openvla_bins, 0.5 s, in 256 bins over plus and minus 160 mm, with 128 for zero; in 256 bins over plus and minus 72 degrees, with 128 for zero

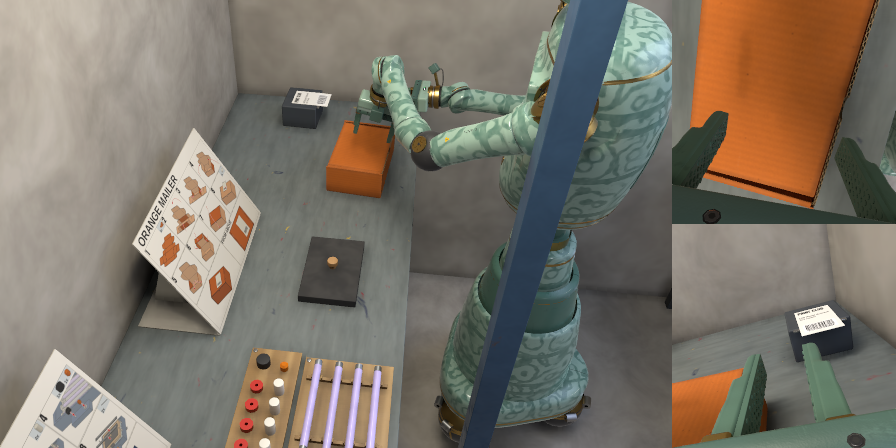R 157 -386 1952, -97 -9 22, 22 -64 74, 30. L 102 -251 1808, -14 64 76, 96 28 -6, 85. Base. Camera 1968, 1 -74 -67

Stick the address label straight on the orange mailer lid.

128 128 128 128 128 128 69 128 128 128 128 128 128 196 169 160 124
